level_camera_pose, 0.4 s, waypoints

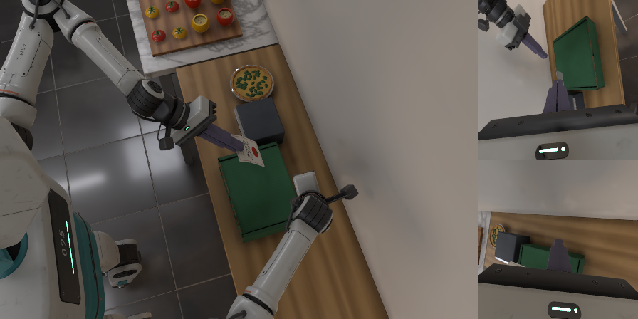R 181 1007 338, 15 86 49, 28 44 -85, 0. L -4 934 424, 74 66 -13, -67 71 -21, 0. Base. Camera 1962, 0 92 38, 100 0 0
R545752334515586549528544415000 L499734356574566487433571479000 B500500500

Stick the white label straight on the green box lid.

R545749334516585550528545415000 L506735340574566487433571478000
